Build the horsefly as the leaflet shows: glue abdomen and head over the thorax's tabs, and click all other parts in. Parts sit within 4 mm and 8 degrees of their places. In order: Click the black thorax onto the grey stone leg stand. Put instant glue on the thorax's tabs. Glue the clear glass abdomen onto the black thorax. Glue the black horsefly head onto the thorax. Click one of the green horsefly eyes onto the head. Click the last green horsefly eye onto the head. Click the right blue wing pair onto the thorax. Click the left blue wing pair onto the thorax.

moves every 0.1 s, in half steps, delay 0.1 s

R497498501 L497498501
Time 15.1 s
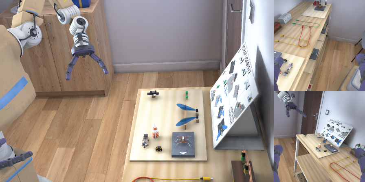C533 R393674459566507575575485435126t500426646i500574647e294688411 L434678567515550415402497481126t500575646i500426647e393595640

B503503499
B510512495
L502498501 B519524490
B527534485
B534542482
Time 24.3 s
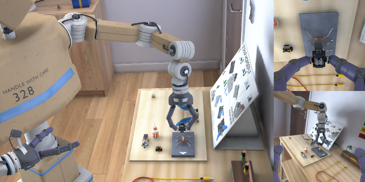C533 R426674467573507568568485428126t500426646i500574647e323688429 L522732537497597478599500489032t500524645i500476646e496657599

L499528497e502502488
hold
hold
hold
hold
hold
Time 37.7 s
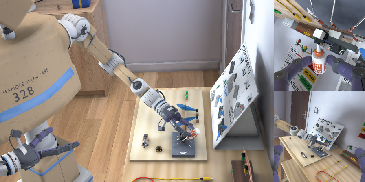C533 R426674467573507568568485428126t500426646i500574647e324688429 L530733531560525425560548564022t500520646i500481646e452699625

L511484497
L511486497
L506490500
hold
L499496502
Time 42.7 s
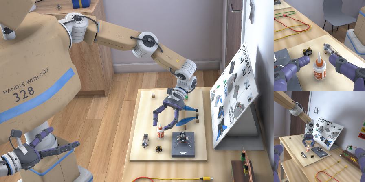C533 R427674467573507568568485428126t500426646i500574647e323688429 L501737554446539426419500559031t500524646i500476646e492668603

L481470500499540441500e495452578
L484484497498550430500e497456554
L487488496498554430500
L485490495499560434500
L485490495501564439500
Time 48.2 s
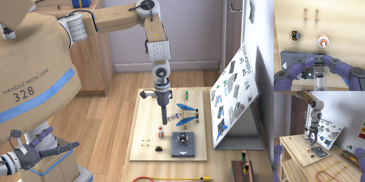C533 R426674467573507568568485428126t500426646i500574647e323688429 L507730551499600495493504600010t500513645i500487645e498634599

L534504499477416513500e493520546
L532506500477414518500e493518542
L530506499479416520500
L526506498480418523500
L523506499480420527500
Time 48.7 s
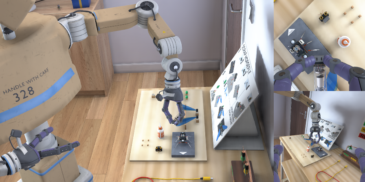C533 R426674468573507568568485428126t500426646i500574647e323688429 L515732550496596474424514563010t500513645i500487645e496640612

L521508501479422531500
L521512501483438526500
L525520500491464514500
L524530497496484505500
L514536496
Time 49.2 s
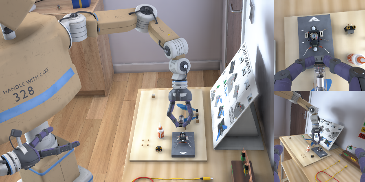C533 R426674468573507568568485428126t500426646i500574647e323688429 L522736549495591459401500514010t500513645i500487645e494646617

L503530499
hold
hold
L497496501
hold
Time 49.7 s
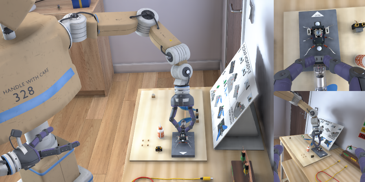C533 R426674468573507568568485428126t500426646i500574647e323688429 L524742549495591458401500513010t500513645i500487645e495650614

L497498497502500501500
L496496492509498499500
L495494490511496497500
L493496489e511490474
L496496488504500499500e505492478
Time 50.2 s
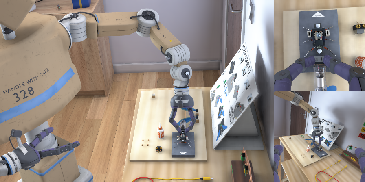C533 R427674467573507568568485428126t500426646i500574647e323688429 L523742548496593463401500511010t500513645i500487645e495649612

L496496488502500501500
L496496488
L497496489
L497496491
hold
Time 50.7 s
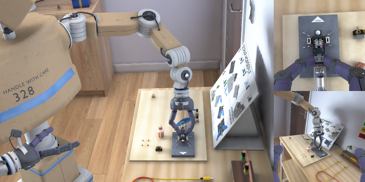C533 R427674468573507568568485428126t500426646i500574647e323688429 L523742545496593464401500511010t500514645i500487645e496648608

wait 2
Lt500490496i500514494
Lt500499500i500501500
Lt500502500i500498500
Lt500504500i500496500
hold
L499498502
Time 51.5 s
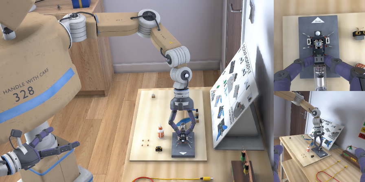C533 R427674468573507568568485428126t500426646i500574647e323688429 L523742544496593464401500511016t500516645i500484645e496648608

Lt500502500i500498500
Lt500503501i500498501
L497496501i500498501
L497494501i500498501
L497484501t500501500
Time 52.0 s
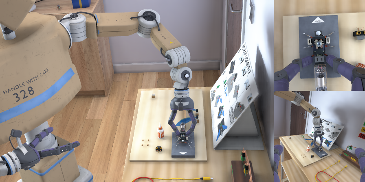C533 R427674468573507568568485428126t500426646i500574647e323688429 L523742544496593464401500511023t500520646i500481646e496648608

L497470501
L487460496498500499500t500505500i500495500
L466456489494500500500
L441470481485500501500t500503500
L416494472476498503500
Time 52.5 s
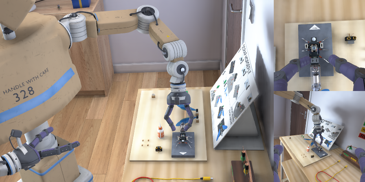C533 R427674467573507568568485428126t500426646i500574647e323688429 L519733542497592461401501511033t500525646i500476646e496645612

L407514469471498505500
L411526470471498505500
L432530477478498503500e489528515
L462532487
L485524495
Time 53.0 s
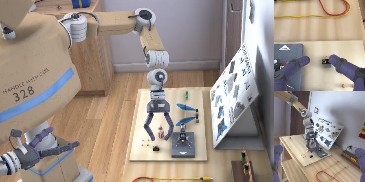C533 R426674468573507568568485428126t500426646i500574647e323688429 L498739535495582443400501509034t500525646i500475646e491652622

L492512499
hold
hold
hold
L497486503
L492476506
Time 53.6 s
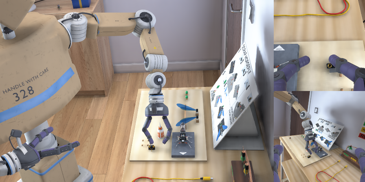C533 R426674468573507568568485428126t500426646i500574647e323688429 L497741534495582442400501509034t500525646i500475646e491654621

L477482513
L464494520500498500500
L467508517
L482516509
L492514504
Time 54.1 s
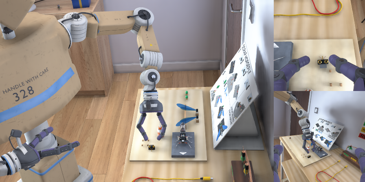C533 R426674468573507568568485428126t500426646i500574647e323688429 L492739537496582442400501508034t500525646i500475646e489653625

hold
hold
hold
L496514501502498501500
L496530499501494503500
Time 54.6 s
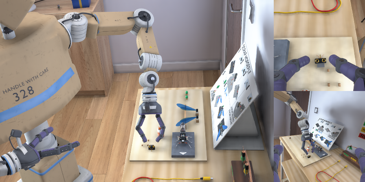C533 R426674468573507568568485428126t500426646i500574647e323688429 L491742538496582443400500508034t500525646i500475646e489654625

L496536499
L496532501t500495500i500505500
L497520501
L497508501t500495500
Lt500499500i500501500
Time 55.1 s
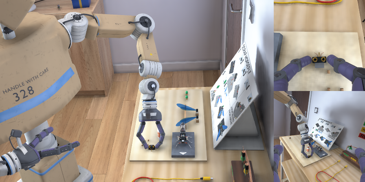C533 R427674467573507568568485428126t500426646i500574647e323688429 L490750537496582443400499506027t500522646i500478646e489658622

L497500501t500496499i500506499
Lt500493498i500511497
Lt500491497i500513496
Li500511496
Lt500491497i500512496
L500494500
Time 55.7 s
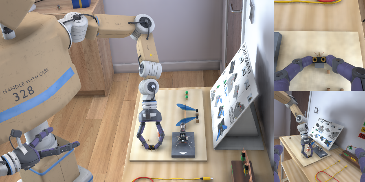C533 R426674467573507568568485428126t500426646i500574647e323688429 L490750537496582443400499506021t500519646i500481646e489659622

L500480500
L503462499
L516448495e508470503
L539442485
L566450473501504498500
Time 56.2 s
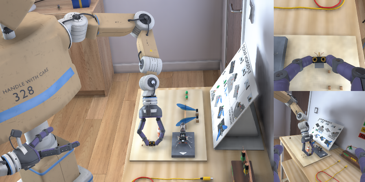C533 R426674468573507568568485428126t500426646i500574647e323688429 L491745537496582443400499506021t500519646i500481646e490655624

L590460464501506498500
L599472463500506500500
L590482464500504500500
L568496474499502497500
L545510483
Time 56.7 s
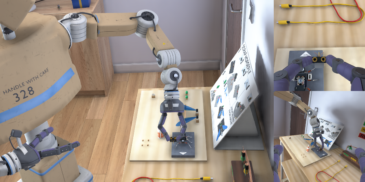C533 R427674467573507568568485428126t500426646i500574647e323688429 L514735529494582443400499510021t500519646i500481646e495651613

L523524493501500498500e505508466
L508530496
L500518500
hold
hold
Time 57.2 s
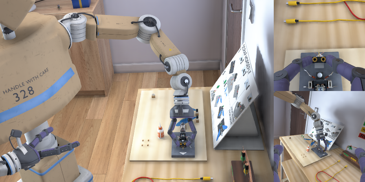C533 R426674467573507568568485428126t500426646i500574647e323688429 L521740526494582443401500510021t500519646i500481646e496654606

hold
L500498506
L501498511499500502500
L499498515
L498496514
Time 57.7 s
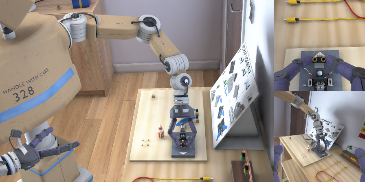C533 R426674467573507568568485428126t500426646i500574647e323688429 L521741527494582443400500510021t500519646i500481646e496654607

L499496515
L499498515
L499498508506500500500
L499496502511500497500
L498498499516500497500
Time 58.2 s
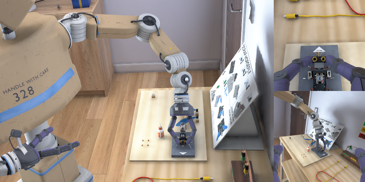C533 R426674468573507568568485428126t500426646i500574647e323688429 L521741530494582444401499510021t500519646i500481646e496653608

L498498499518500497500
hold
L499498502504500499500
hold
hold
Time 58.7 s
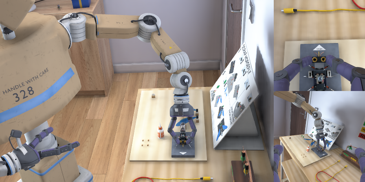C533 R426674467573507568568485428126t500426646i500574647e323688429 L521741530495588452401500510021t500519646i500481646e497651604

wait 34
Li500513495
hold
hold
hold
hold
hold
hold
hold
hold
hold
hold
hold
hold
hold
hold
hold
hold
hold
hold
hold
hold
Lt500496499i500507498
L499500504t500501500i500501500
Lt500502500i500498500
Lt500504500i500496500
L497494501t500504500i500495500
L498488499i500497500
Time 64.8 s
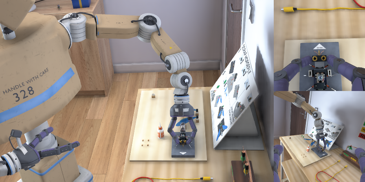C533 R427674467573507568568485428126t500426646i500574647e323688429 L521741531495588453401500510026t500522646i500479646e497651604

L498468499t500502500i500498500
L498450506t500496500i500504500
L501440528t500494498i500508498
L507442555504500499500t500496500i500504500
L513456589513500498500t500493498i500510497
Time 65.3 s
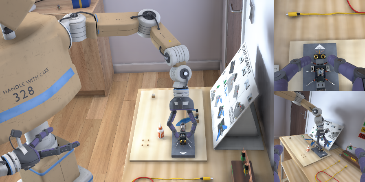C533 R427674467573507568568485428126t500426646i500574647e323688429 L522734532495588453400500510028t500522646i500478647e496647608

L517476615522500497500t500501501i500499501e493466542
L519494626526500498500t500502501
L521502633526500498500t500503501
L521506635523502499500
L521506635522502499500
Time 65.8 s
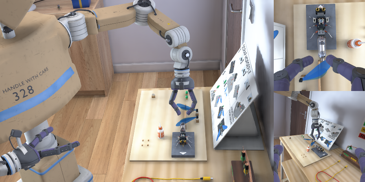C533 R426674468573507568568485428126t500426646i500574647e323688429 L526727563497595469400501510022t500520646i500481646e493640621

L520508637524500497500
L521508633524500497500
L521510635527500496500
L520514631527500496500
L517524615522500497500e501502503
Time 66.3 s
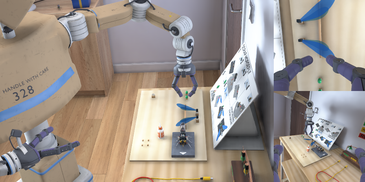C533 R427674468573507568568485428126t500426646i500574647e323688429 L532730599499599488401500510023t500520646i500481647e488639630

L514534597518500497500
L509540562
L503542528504502499500
L499526510
hold
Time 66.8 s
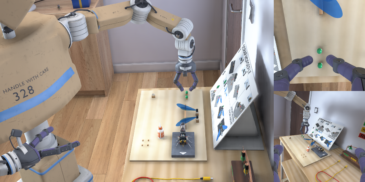C533 R427674468573507568568485428126t500426646i500574647e323688429 L535740620500600500401500511023t500520646i500481647e489642629

hold
L498496499
L498500499
L497514497
L497526497501498498500
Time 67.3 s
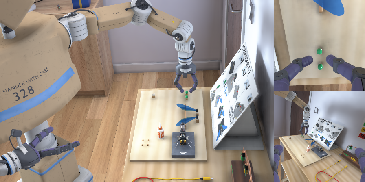C533 R427674468573507568568485428126t500426646i500574647e323688429 L535742620500600500401500511023t500520646i500481647e489643629

L499532497
L498530499t500495500i500505500
L496518499
L496506499t500495500i500505500
Lt500495500i500505500
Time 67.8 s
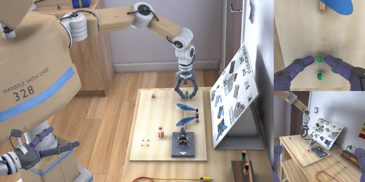C533 R427674468573507568568485428126t500426646i500574647e323688429 L535749620500600500401500510016t500516646i500484647e490647626

L498498499t500498499i500504499
L498498499t500493497i500511496
Lt500488495i500518492
Lt500485494i500521490
Lt500486494
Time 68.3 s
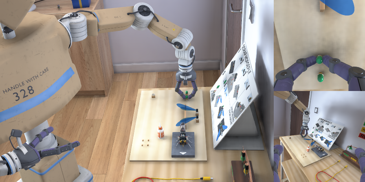C533 R427674468573507568568485428126t500426646i500574647e323688429 L535750620501600500401501510007t500512645i500489646e490648626

hold
hold
hold
L497494497
hold
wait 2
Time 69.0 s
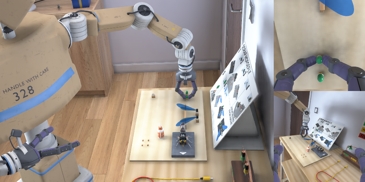C533 R427674468573507568568485428126t500426646i500574647e323688429 L535750620501600500401501510006t500512645i500489646e490647626

L498472499
L496448494
L492434474
L487434449500504500500
L481440418500524500500
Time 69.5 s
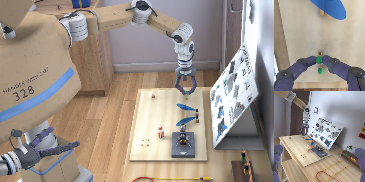C533 R427674468573507568568485428126t500426646i500574647e323688429 L535741617501600500401501510006t500512645i500489646e489643629

L476454393501542503500e520474465
L474464375501548503500e527476444
L472472367502546501500e530482430
L469476363502546501500e528484415
L471476366502544501500
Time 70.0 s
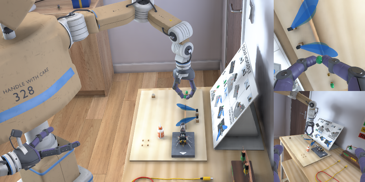C533 R427674468573507568568485428126t500426646i500574647e324688429 L530730589501600501410501543006t500512645i500489646e493637621

L472476362502544501500
L472478362502544501500
L470480368501544503500
L472484369499546502500
L476494387500544500500e490494391
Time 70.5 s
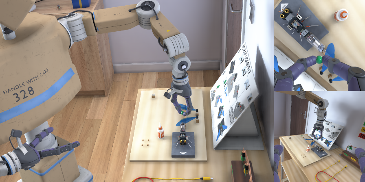C533 R427674467573507568568485428126t500426646i500574647e323688429 L523725553501600503434499575006t500512645i500489646e498634594

L481504412500536500500
L485516436500520500500
L489528456
L493536477
L497538491
